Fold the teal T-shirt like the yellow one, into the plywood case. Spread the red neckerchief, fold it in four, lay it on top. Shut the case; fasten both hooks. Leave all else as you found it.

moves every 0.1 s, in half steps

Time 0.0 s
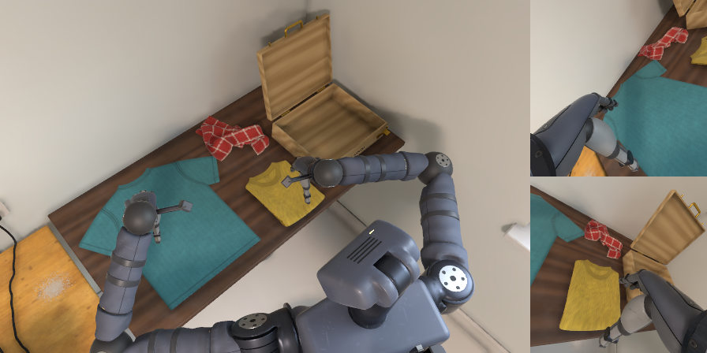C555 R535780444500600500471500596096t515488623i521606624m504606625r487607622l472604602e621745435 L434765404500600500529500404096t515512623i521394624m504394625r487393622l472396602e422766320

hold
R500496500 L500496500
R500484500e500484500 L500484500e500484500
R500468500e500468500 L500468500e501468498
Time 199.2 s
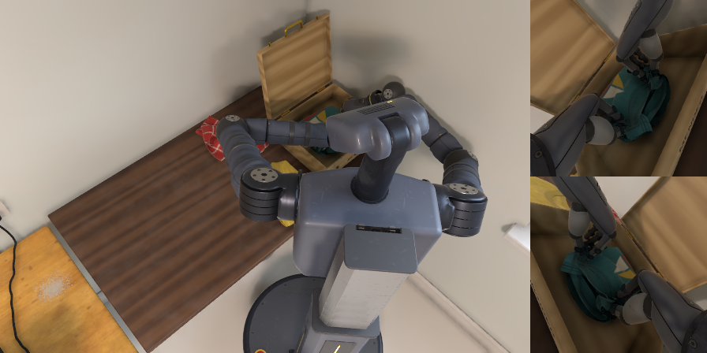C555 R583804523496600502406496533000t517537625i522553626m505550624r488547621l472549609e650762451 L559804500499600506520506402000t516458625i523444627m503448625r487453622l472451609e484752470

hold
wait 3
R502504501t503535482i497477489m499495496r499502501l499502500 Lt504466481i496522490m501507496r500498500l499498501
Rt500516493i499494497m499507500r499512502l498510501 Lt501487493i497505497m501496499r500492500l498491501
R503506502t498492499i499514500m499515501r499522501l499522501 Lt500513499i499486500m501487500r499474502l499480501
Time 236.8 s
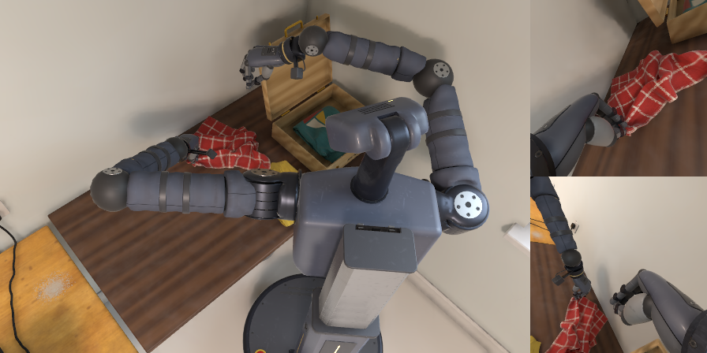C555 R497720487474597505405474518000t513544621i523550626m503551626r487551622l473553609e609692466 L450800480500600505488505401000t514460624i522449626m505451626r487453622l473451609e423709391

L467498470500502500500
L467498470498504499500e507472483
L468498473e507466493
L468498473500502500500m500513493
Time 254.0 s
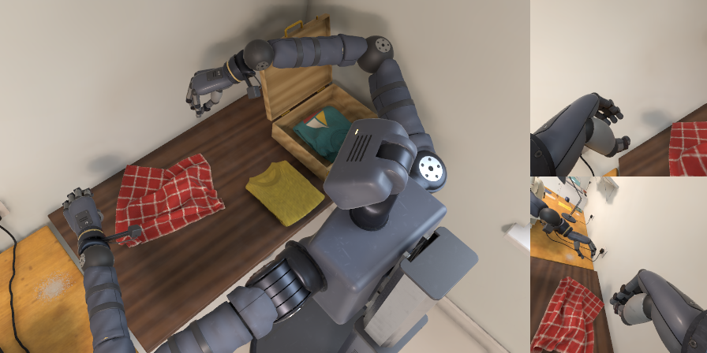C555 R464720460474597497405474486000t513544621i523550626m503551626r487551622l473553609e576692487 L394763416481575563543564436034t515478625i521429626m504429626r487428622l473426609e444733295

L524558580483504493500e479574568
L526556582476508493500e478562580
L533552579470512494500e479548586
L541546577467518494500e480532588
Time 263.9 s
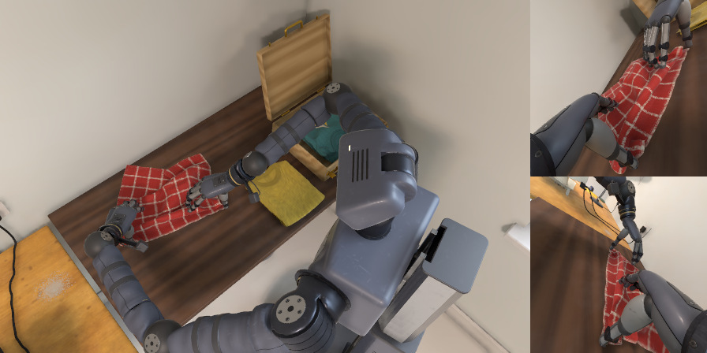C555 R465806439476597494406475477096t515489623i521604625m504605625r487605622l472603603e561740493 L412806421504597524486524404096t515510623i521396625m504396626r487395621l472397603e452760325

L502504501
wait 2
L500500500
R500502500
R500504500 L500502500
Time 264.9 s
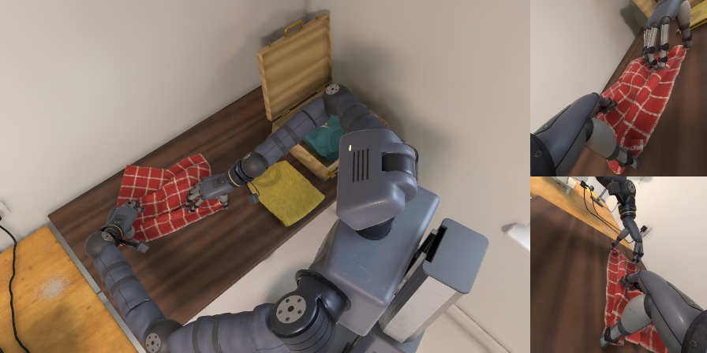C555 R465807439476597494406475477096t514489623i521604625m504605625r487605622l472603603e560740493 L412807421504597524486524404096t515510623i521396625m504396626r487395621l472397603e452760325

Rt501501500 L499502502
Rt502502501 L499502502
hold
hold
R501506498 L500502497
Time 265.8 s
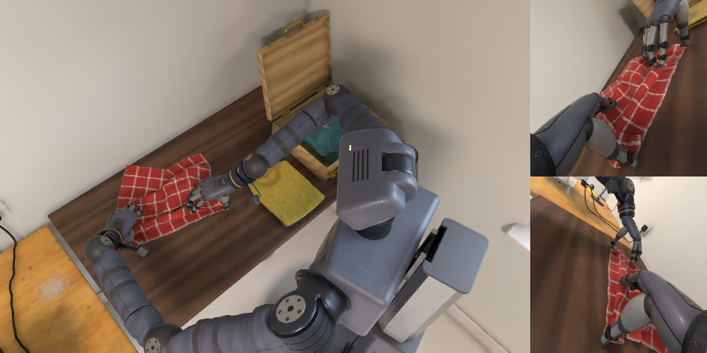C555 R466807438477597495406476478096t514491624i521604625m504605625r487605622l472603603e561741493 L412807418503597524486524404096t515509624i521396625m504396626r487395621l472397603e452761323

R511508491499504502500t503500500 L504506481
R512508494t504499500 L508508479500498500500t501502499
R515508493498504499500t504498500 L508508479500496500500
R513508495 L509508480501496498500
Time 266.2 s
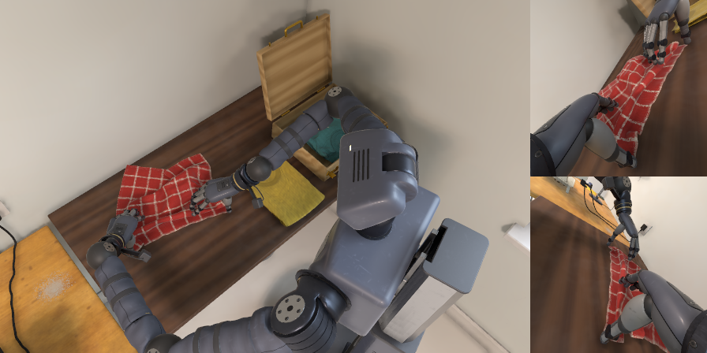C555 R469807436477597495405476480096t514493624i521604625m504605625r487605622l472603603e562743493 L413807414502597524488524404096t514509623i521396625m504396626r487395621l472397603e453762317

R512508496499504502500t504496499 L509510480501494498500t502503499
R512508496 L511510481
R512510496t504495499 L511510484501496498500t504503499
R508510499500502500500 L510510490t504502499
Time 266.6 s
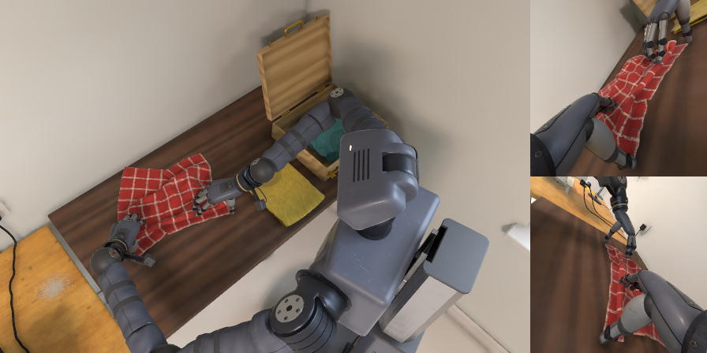C555 R471807435476597496405476481096t516491624i521604625m504605625r487605622l472603603e564744493 L415807410502597524491524403096t513509623i521396625m504396626r487395621l472397603e454762312

Rt503495498 L505510493501498498500t505500500
R502510501499502502500 Lt506498501
Rt502496499
hold
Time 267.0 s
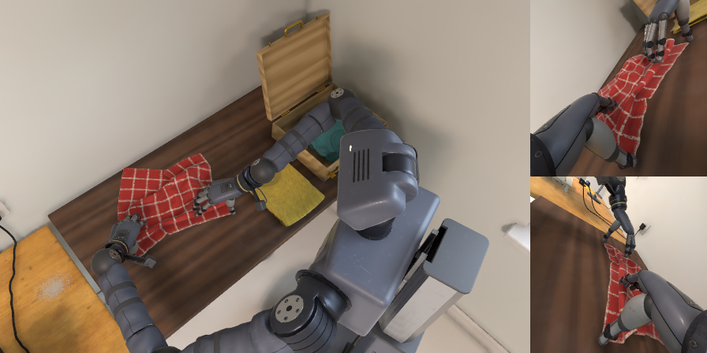C555 R471807435476597496405476482096t516489623i521604625m504605625r487605622l472603603e564745493 L415807410501597524492524403096t515508623i521396625m504396626r487395621l472397603e454762310

L502510501
Lt505499500
Rt501497499
hold
Rt501498499
hold
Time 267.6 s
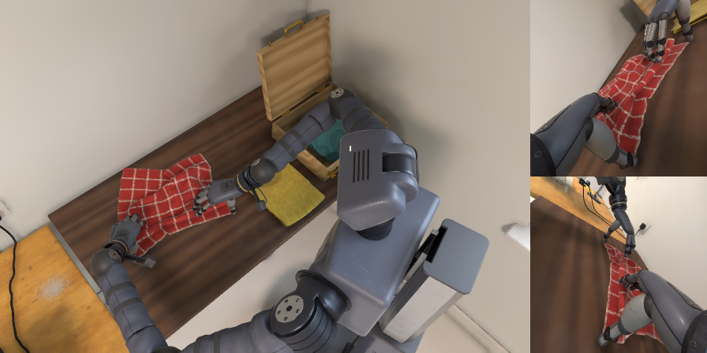C555 R471807435476597496405476482096t516489623i521604625m504605625r487605622l472603603e564745493 L415807410502597523492523403096t516507623i521396625m504396626r487395621l472397603e454762310

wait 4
Rt500498499 Lt503499500
hold
hold
Lt503499501
R502508501
hold
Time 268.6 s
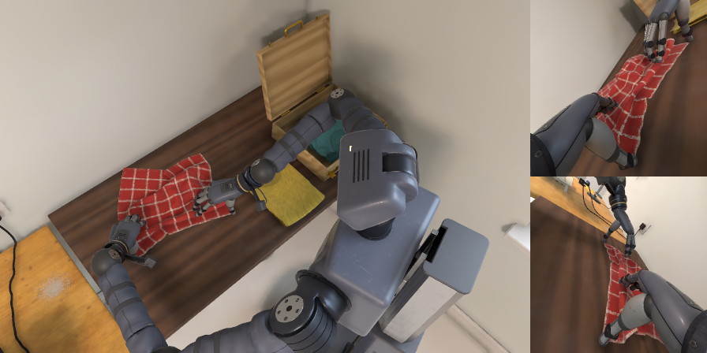C555 R471807435476597496405476482096t515489623i521604625m504605625r487605622l472603603e564745493 L415807410502597523492523403096t516508623i521396625m504396626r487395621l472397603e454762310

Rt500497498
Rt500495498
Rt500496498
Rt501498499
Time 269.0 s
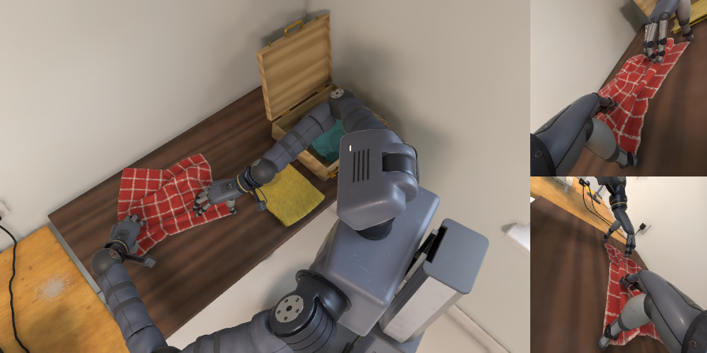C555 R471807435476597496405476482096t515486621i521604625m504605625r487605622l472603603e564745493 L415807410502597523492523403096t516507623i521396625m504396626r487395621l472397603e454762311

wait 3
Rt500499500
Rt500498500
Lt502499500
Rt500499499
Rt500500499
hold
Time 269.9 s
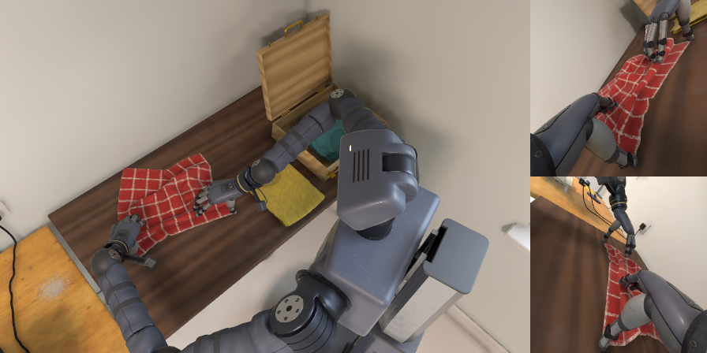C555 R471807435476597496405476482096t515486621i521604625m504605625r487605622l472603603e564745493 L415807410502597523492523403096t516507623i521396625m504396626r487395621l472397603e454762310

hold
hold
hold
Lt502498501
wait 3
Lt503499500
hold
hold
Lt502499500
hold
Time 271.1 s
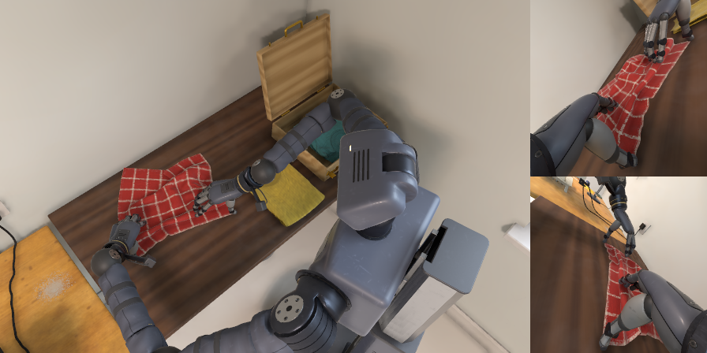C555 R471807435476597496405476482096t515487621i521604625m504605625r487605622l472603603e564745493 L415807410502597523492523403096t516507623i521396625m504396626r487395621l472397603e454762310

hold
hold
hold
Lt502498501
hold
hold
hold
hold
hold
Lt502499500
hold
Lt503499500
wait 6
Lt503498501
hold
hold
hold
hold
hold
Lt503499500
hold
R500504503 L502506501
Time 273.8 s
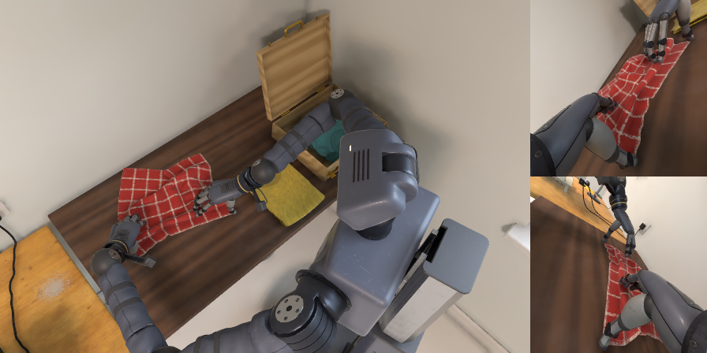C555 R471807435476597496405476482096t515487621i521604625m504605625r487605622l472603603e564745493 L415807410502597523492523403096t516507623i521396625m504396626r487395621l472397603e454762310

R502498501 L502500501
R502494501 L502494501
R500488500 L502490501
R497488500t500502502 L500488503t498502500
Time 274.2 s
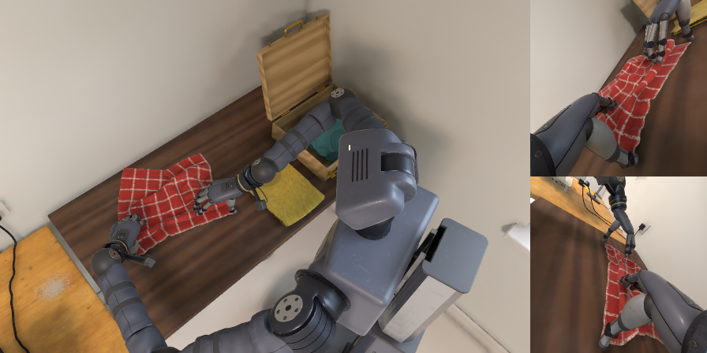C555 R471806435476597495405476482096t515486621i521604625m504605625r487605622l472603603e565744493 L416806410502597524492524403095t518506623i521396625m504396626r487395621l472397603e454762310

R494492501t500503503 L501490508t497503500
R489496502 L504496515t497503500
R483498503 L503498519501498498500t498502500
R484500501 L502500518
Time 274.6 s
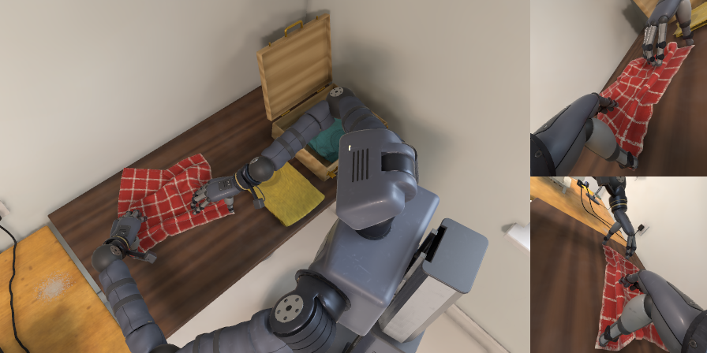C555 R469805436476597496405475482096t515489624i521604625m504605625r487605622l472603603e563744493 L416805413502597525493525403096t515510623i521396625m504396626r487395621l472397603e453762312

R491504499 L502504511
R497508500 L500508503
R500512500 L500512500
R501510498 L500510500
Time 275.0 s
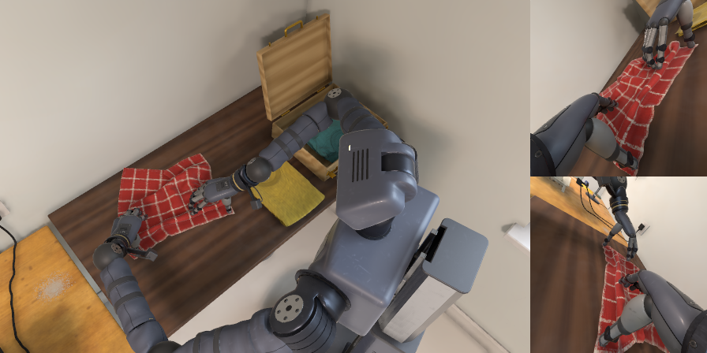C555 R467806436476597496405475482096t515489623i521604625m504605625r487605622l472603603e562745492 L416806414503597525493525403096t515511623i521396625m504396626r487395621l472397603e454763313

R501506498
hold
hold
Rt501500500 L500502500
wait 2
L500502500
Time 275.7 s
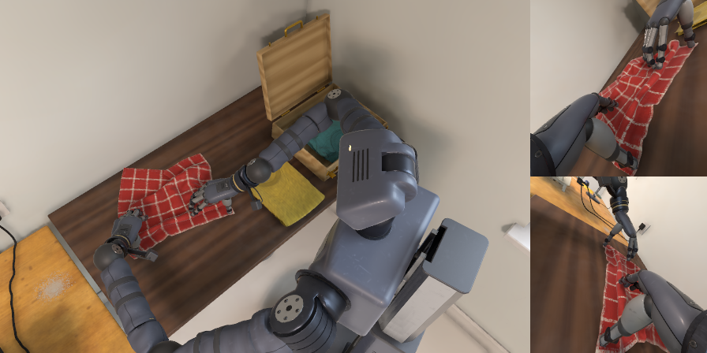C555 R468807435476597496405476482096t514489623i521604625m504605625r487605622l472603603e562745492 L416807414503597525493525403096t515511623i521396625m504396626r487395621l472397603e454763313

Rt502501500 Lt501500500
R500504500 L502504501
hold
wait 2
Lt501499499
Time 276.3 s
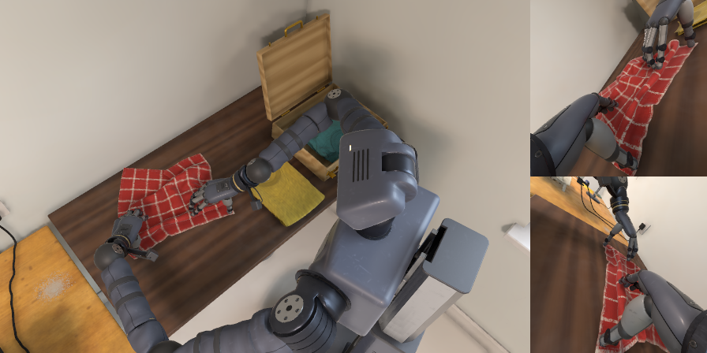C555 R468807436476597496405476482096t515489623i521604625m504605625r487605622l472603603e562745492 L416807414502597524493524403096t514511623i521396625m504396626r487395621l472397603e454763314

L500502500t502498500
Lt502496500
Lt502496501
Rt502502500 Lt501496501
hold
Rt503504501
Rt502504501
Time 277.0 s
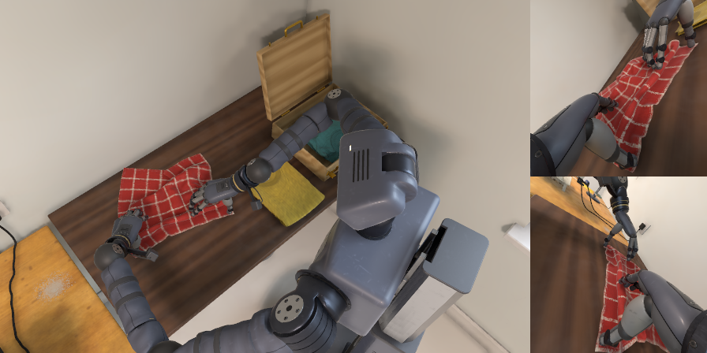C555 R468807435476597496405476482096t516490623i521604625m504605625r487605622l472603603e562745492 L416807414502597524493524403096t516507623i521396625m504396626r487395621l472397603e454763314

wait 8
Rt500502500
hold
Lt500499500
hold
R499504502t500502501
hold
hold
hold
Rt500502500
hold
hold
Lt500498501
hold
Rt499501500
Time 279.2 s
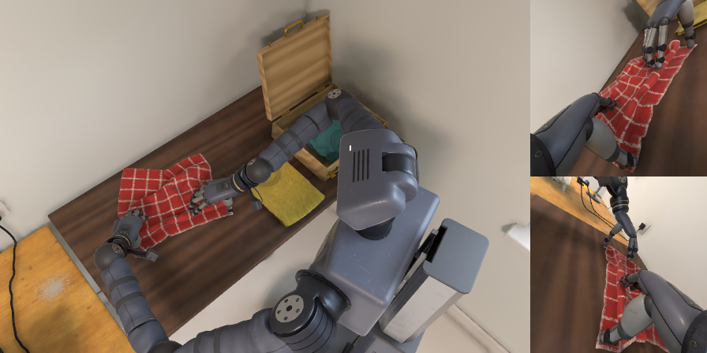C555 R468807435476597496405476482096t516493623i521604625m504605625r487605622l472603603e562745492 L417807414502597524493524403096t516507624i521396625m504396626r487395621l472397603e454763314

Lt500499500
hold
hold
Rt499502501
hold
hold
hold
hold
Rt499501500
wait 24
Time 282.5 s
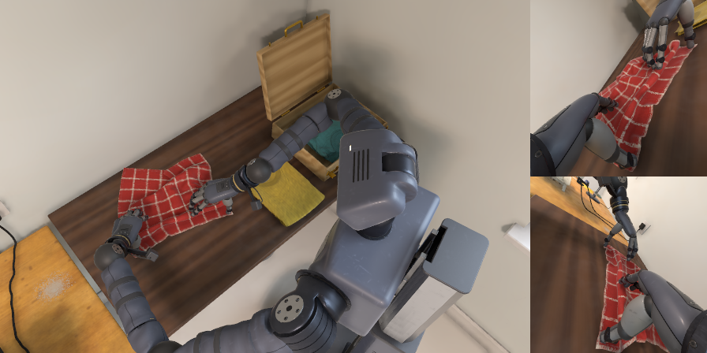C555 R468807435476597496405476482096t516493624i521604625m504605625r487605622l472603603e562745492 L417807414502597524493524403096t516507623i521396625m504396626r487395621l472397603e454763314

R500506500 L502504497
R504506498499502502500 L507504493502498501500
R507506497 L512504486t500499501
R509506497 L514506483500498500500
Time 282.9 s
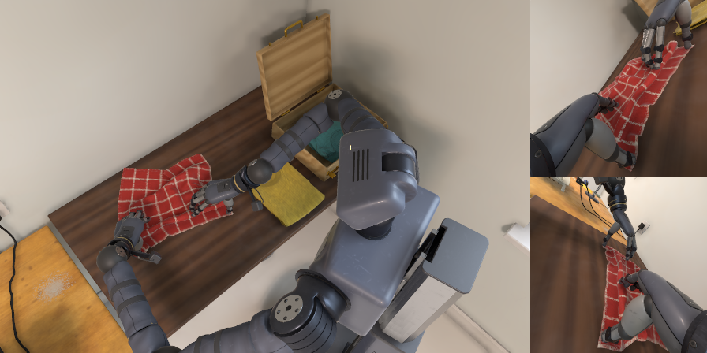C555 R468807435476597495404476483095t513495624i521604625m504605625r487605622l472603603e563745492 L418807412501597525494525403094t514504624i521396625m504396626r487395621l472397603e454763311

R512506496500502500500 L515506481500496500500t502500500
R512506496t502499500 L519508479501496498500t503502499
R513508495499504502500t503499500 L520508478501496498500t504503499
R513508495 L523508477501496498500
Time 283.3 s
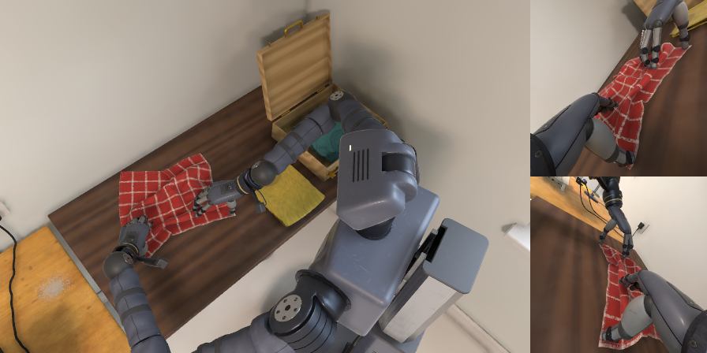C555 R471807434476597496404475485094t513496624i521604625m504605625r487605622l472603603e564747492 L422807408501597525496525403092t513503624i521396625m504396626r487395621l472397603e456763305

R515510496t504498500 L524510476500496500500t505504500
R516510494500504500500t505497500 L524510476500496500500t505503500
R517510493 L525510474501494498500
R516510494499504502500t505496499 L527510472t506503499
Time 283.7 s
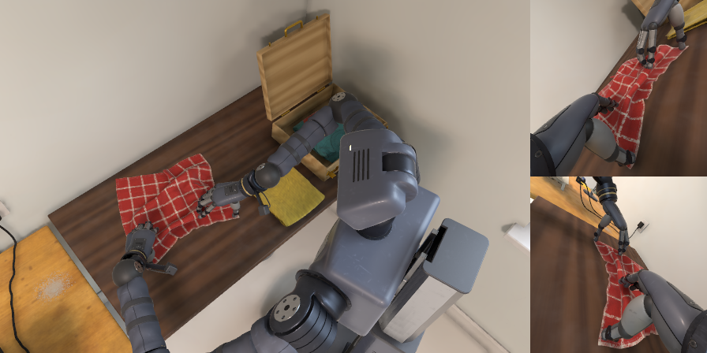C555 R474807433476597497404476487093t514497624i521604625m504605625r487605622l472603603e566748492 L427807403499597525500525403092t514502624i521396625m504396626r487395621l472397603e458763297

R516510494t505497499 L527512472500496497500
R519510494499504502500 L527512475501494498500
R518510495 L528512473501494498500t505504500
R516512494500504500500t504496500 L530512475501494498500
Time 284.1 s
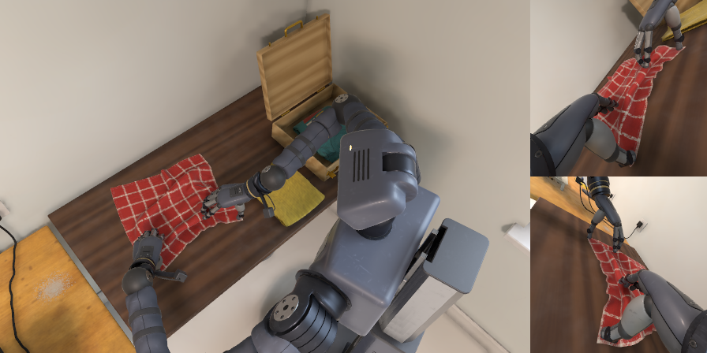C555 R477807432476597497404475489092t516498624i521604625m504605625r487605622l472603603e569750492 L433807398498597524503524403091t516502624i521396625m504396626r487395621l472397603e460761290

R516512494 L530512475501494498500
R516510494497504500500 L529512476501494498500
R518510495 L529512479501494498500
R517510497499504502500 L529512479502494497500
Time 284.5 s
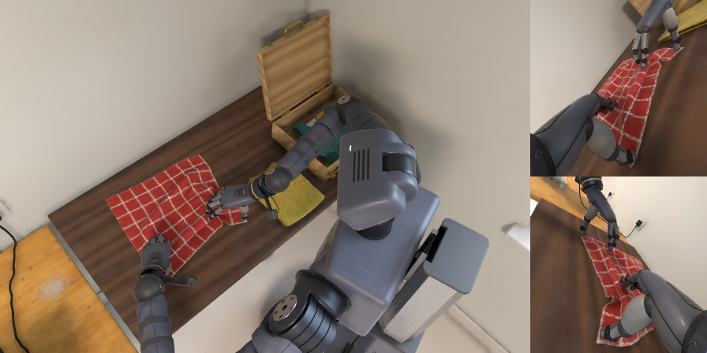C555 R481807430476597497403476491092t517498625i521604625m504605625r487605622l472603603e571751492 L439807393497597524507524403091t516502624i521396625m504396626r487395621l472397603e463760283

R515510496 L529512479
R515510496500504500500 L528512481501496498500t505505499
R514510498 L524510483501494498500
R514510498t501496499 L523510484
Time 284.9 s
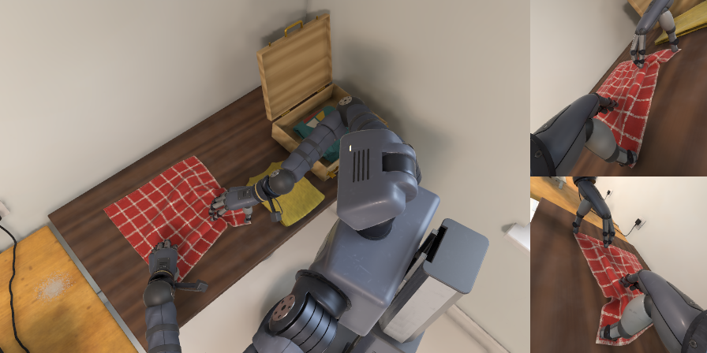C555 R483807430476597498403476493092t518498625i521604625m504605625r487605622l472603603e572752492 L444807389497597524510524403093t517503624i521396625m504396626r487395621l472397603e465758278

R511510498500502503500 L521510488501496498500
R511510498 L520510489501496498500t504502500
R508510499500502500500 L513510492
Rt501495499 L506510495
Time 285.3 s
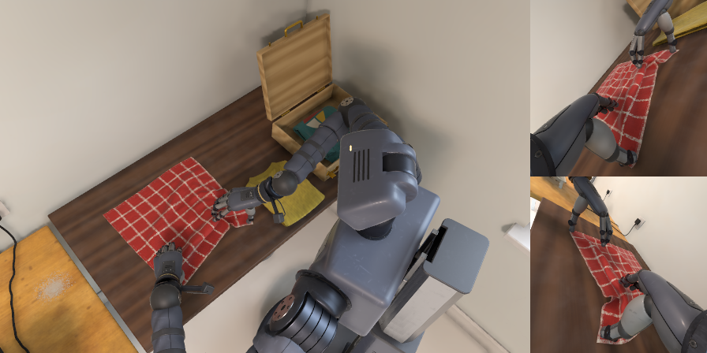C555 R485807429476597498403476494091t517498624i521604625m504605625r487605622l472603603e574753492 L447807387496597524512524404092t517503624i521396625m504396626r487395621l472397603e467758276

Lt504503500
hold
Lt503503500
Rt501496499
Rt500496499 Lt503504499
L501510498
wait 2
Lt503503499
hold
Rt501496500
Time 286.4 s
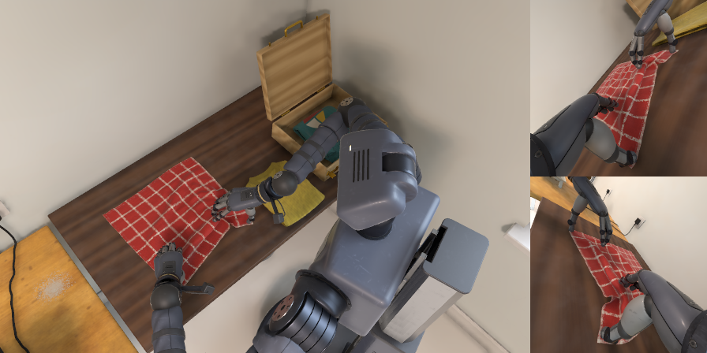C555 R485807429476597498403476494092t516498623i521604625m504605625r487605622l472603603e574753492 L447807387497597524512524404092t516503623i521396625m504396626r487395621l472397603e467757276

hold
hold
hold
hold
hold
hold
hold
hold
hold
hold
hold
hold
hold
hold
hold
hold
hold
hold
hold
hold
Rt502495499
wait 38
R507508500 L501506498
R513508499499502502500 L500506497
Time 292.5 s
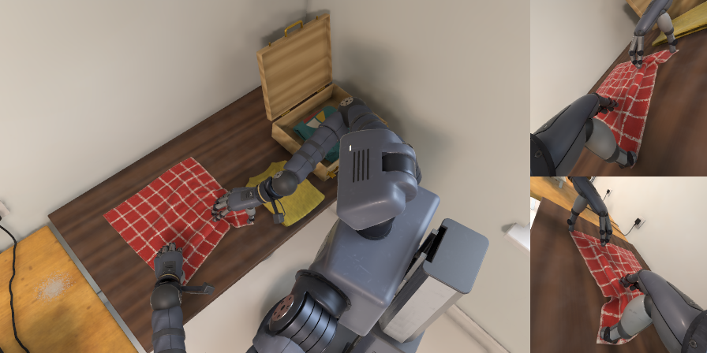C555 R485807429476597498403476494092t517497624i521604625m504605625r487605622l472603603e574753492 L447807387497597524512524404093t516504623i521396625m504396626r487395621l472397603e467757275

R516508499 L500504497503498500500t502502500
R517508500
R520508499500502503500 L498504499
R523510499500504503500
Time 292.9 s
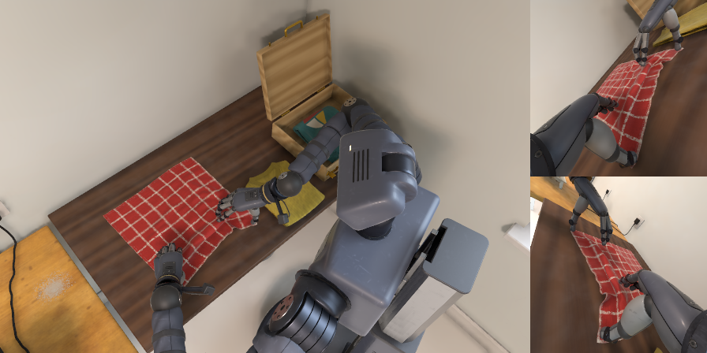C555 R489807429475597498403475495092t517497624i521604625m504605625r487605622l472603603e577753492 L447807387497597524513525404093t517504624i521396625m504396626r487395621l472397603e467757275

R522510500
R520512499500502500500 L498504499
R517512500500502500500 L497504498t501502500
R516510501 L497504498501498498500
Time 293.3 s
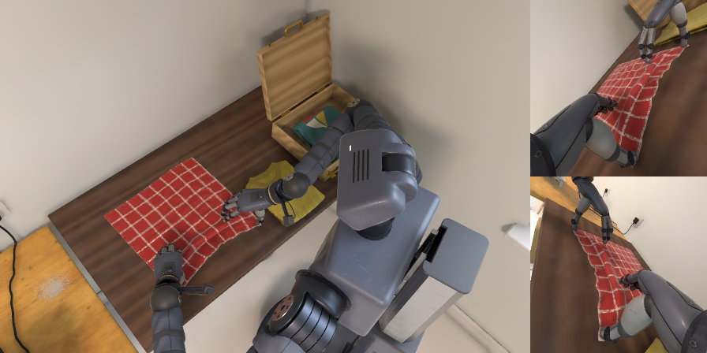C555 R493807429476597499403476497091t517499624i521604625m504605625r487605622l472603603e580754492 L447807387497597524513525404093t518503624i521396625m504396626r487395621l472397603e467757275

R512510501 L498504499
hold
Lt500502500
hold
Lt499502500
hold
Lt499503499
hold
Rt501495499
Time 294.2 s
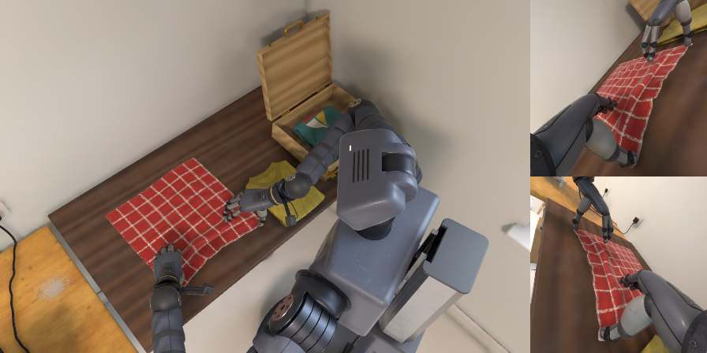C555 R494807428476597499403476497091t517498624i521604625m504605625r487605622l472603603e581754492 L447807387497597525514525404093t517504624i521396625m504396626r487395621l472397603e467757275

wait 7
Lt499502499
hold
Lt499502500
hold
hold
hold
hold
hold
Lt499501499
hold
hold
hold
Rt501495500
hold
hold
hold
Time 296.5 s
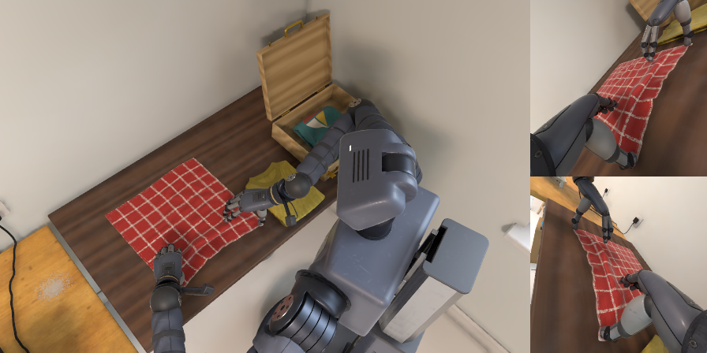C555 R494807428476597499403476497091t517499624i521604625m504605625r487605622l472603603e581754492 L447807387497597525514525404094t516505623i521396625m504396626r487395621l472397603e467757275

Lt498501500
hold
hold
Rt500495499 Lt499501500
hold
hold
hold
hold
Rt501495499
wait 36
Lt500501500
hold
hold
hold
R503510502 L497504498
R505508503 L495504494
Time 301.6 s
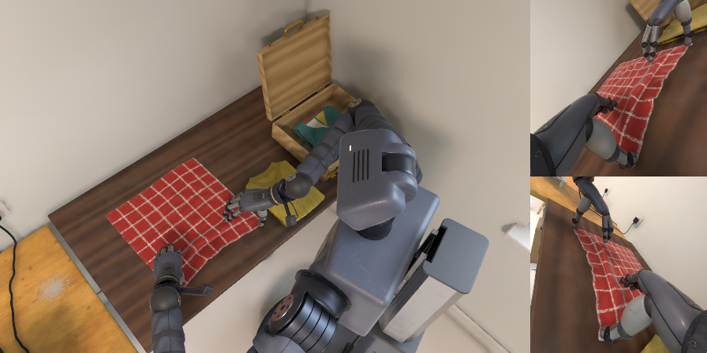C555 R494807429476597499403476497091t517499624i521604625m504605625r487605622l472603603e581754492 L447807386497597525514525404094t516505623i521396625m504396626r487395621l472397603e467757275

R507508505500502500500 L493504493500502500500
R508508503 L493504493
R508510503 L493504493
R507510505 L493504493
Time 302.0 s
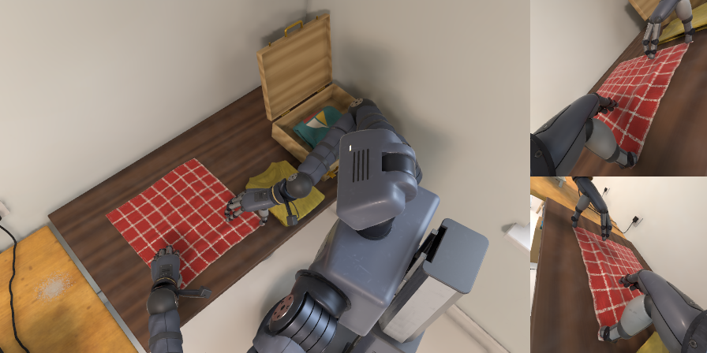C555 R495807429476597499403476498091t518499624i521604625m504605625r487605622l472603603e582754492 L446807385497597524513524404094t516505623i521396625m504396626r487395621l472397603e467756274

R507508505 L493504493
L493506495499500502500
R503508502 L495504497
hold
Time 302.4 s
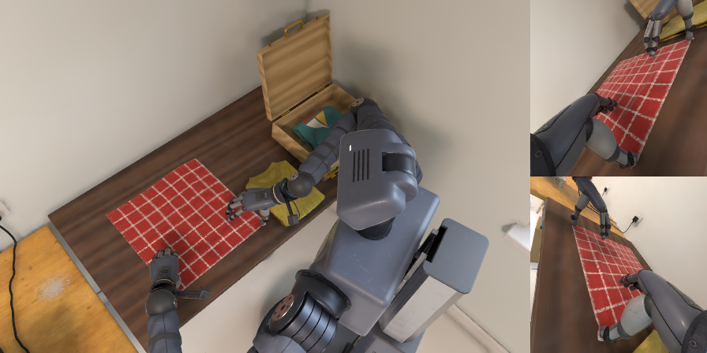C555 R496807429476597499403476498091t518498624i521604625m504605625r487605622l472603603e583753492 L445807384497597523513524404094t517505623i521396625m504396626r487395621l472397603e467755273

L498504499t498502500
Rt499495499
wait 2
R502508501t498495500
hold
Lt498501499
hold
Lt498502499
hold
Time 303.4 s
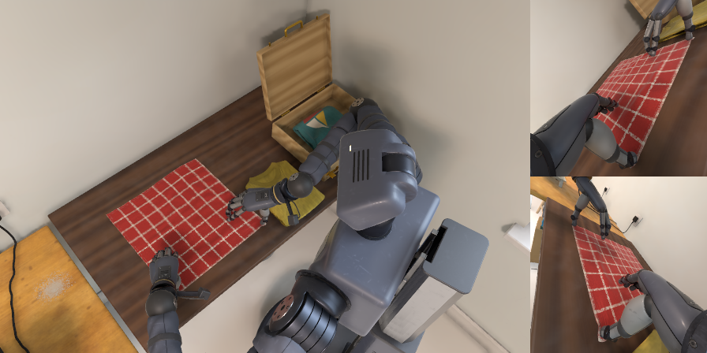C555 R496807429476597499403476498091t518499624i521604625m504605625r487605622l472603603e583753492 L445807384497597523513524404094t516505623i521396625m504396626r487395621l472397603e467755273

Rt498495499
hold
hold
hold
hold
hold
hold
Lt497501500
hold
Rt497496499
hold
hold
hold
hold
hold
hold
hold
hold
hold
hold
hold
hold
hold
Rt497496500
hold
hold
Rt497496499
Rt497495499
hold
Rt497495499
hold
hold
hold
hold
hold
hold
hold
hold
hold
hold
hold
hold
hold
hold
hold
hold
Rt497495499
hold
hold
hold
hold
hold
hold
hold
hold
hold
hold
hold
Rt496496499
hold
hold
hold
Rt497496499
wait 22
Rt498496499
hold
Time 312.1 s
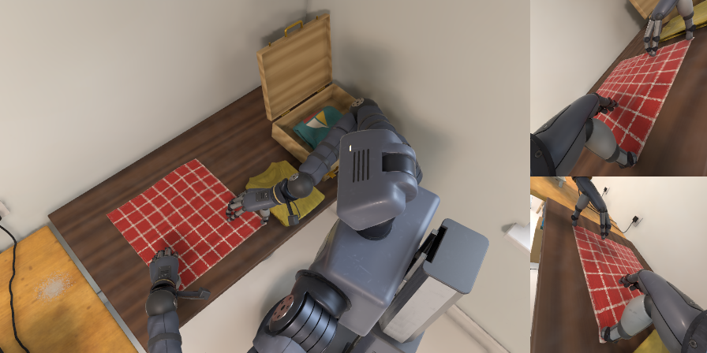C555 R496807429476597499403476498091t516498624i521604625m504605625r487605622l472603603e583753492 L445807384497597523513524404093t516504623i521396625m504396626r487395621l472397603e467755273

Rt498496500
hold
hold
hold
hold
hold
Rt498495499
hold
hold
hold
hold
hold
hold
hold
Rt497495499
hold
hold
hold
hold
hold
hold
hold
hold
hold
hold
hold
hold
hold
hold
hold
hold
hold
hold
hold
hold
hold
Rt498495499
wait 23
R500502503t498503502i500496501m500495501r500496500l500497502 L497498500t498494503i500504501m500503500r500505500l500503502
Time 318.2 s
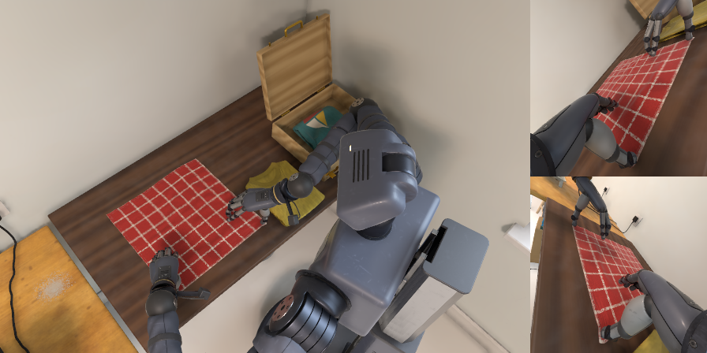C555 R496807429476597499403476498091t516498624i521604625m504605625r487605622l472603603e583753492 L445807384497597523513524404093t516504623i521396625m504396626r487395621l472397603e467755273

R502496504t499513500i500488500m500487500r500488500l500491504 L497492500t499484502i500512501m500511500r500513500l500509504
R500488503t499511500i500488500l500491504 L497484500t500487500i500512500r500513500l500509504
R499482502t500505499i500490500m500489500r500489500l500493503 L499480502t501494499i500510500m500511500r500513500l500507503
R499480502t500506499i500489500m500488500r500489500l500492503 L500478500t500497499i500510500m500511500r500513500l500508503
